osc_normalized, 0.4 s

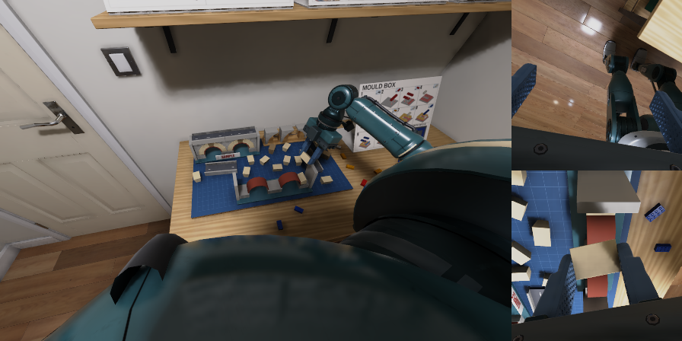R 393 -382 983, 0 30 -96, -100 1 0, 39. L 300 301 1193, 0 0 -100, 0 -100 0, 110. Base. Head -26 50. Camera 98 -34 1409, 57 -28 -77, -44 -90 0

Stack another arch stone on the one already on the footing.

[-0.065, 0.048, -0.329, 0.165, -0.031, -0.336, 0.36, 0.000, 0.000, 0.000, 0.000, 0.000, 0.000, -1.00, 0.000, 0.000, 0.000, 0.000, 0.000]
